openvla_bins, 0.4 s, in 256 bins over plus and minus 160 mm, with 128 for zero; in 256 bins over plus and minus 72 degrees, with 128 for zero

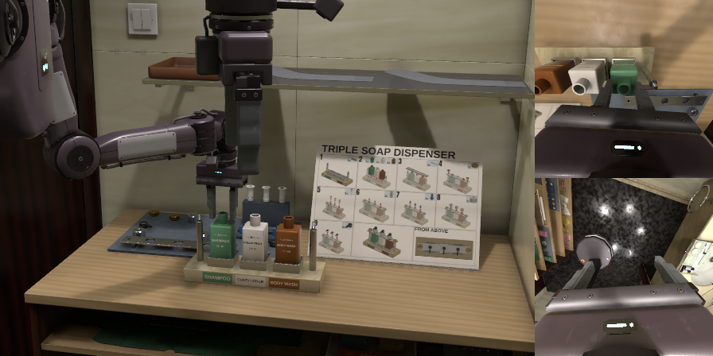R -27 -32 779, -1 96 28, 15 28 -95, 110. L -104 83 1753, 0 96 27, -96 -8 27, 39. Base. Camera 721, 1 -96 -28

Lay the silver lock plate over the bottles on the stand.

128 128 128 128 128 128 255 123 109 143 134 137 127 100 128 128 128
